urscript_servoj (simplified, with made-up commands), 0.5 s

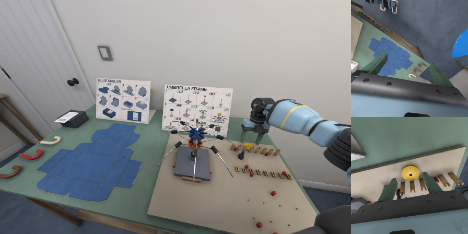R joints 100 55 -82 57 -90 94 24, 531 -508 876, -20 9 -98, -37 -93 -1, 68. L joints 17 122 36 87 124 -115 17, 371 466 1292, 0 0 -100, 0 100 0, 110. Torso joints 432. Base. Head -12 36. Camera 185 -18 1358, 79 -17 -59, -21 -98 0
right: servoj([1.7420, 0.9560, -1.4234, 0.9948, -1.5656, 1.6460, 0.4147])
right: rq_move(98)
left: servoj([0.2880, 2.1367, 0.6330, 1.5154, 2.1685, -2.0066, 0.3046])
left: rq_move(0)
set_torso([0.432])
set_base([0.000, 0.000, 0.0000])
set_head([-0.2126, 0.6256])

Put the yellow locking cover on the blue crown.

right: servoj([1.6904, 0.9629, -1.4252, 1.0037, -1.5680, 1.5852, 0.4121])
set_base([0.000, 0.000, 0.0001])
